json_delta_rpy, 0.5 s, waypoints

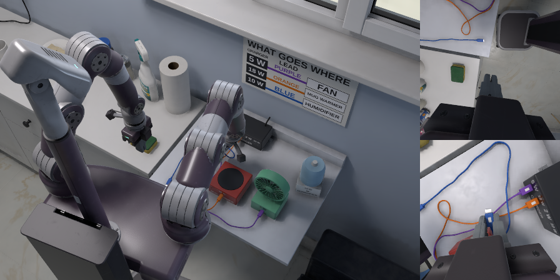R 516 -108 83, 16 29 -94, 89 -45 1, 16. L 311 98 260, -1 1 -100, -99 17 1, 2. Base. Camera -466 -506 1575, 54 24 -80, 38 -92 -2

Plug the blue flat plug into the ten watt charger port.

{"right": {"position": {"x": 37.6, "y": -51.5, "z": 0.7}, "rotation": {"roll": 0.4, "pitch": -0.2, "yaw": -38.3}, "grip": 0.00}, "left": {"position": {"x": -0.1, "y": 0.0, "z": 0.0}, "grip": 0.06}}
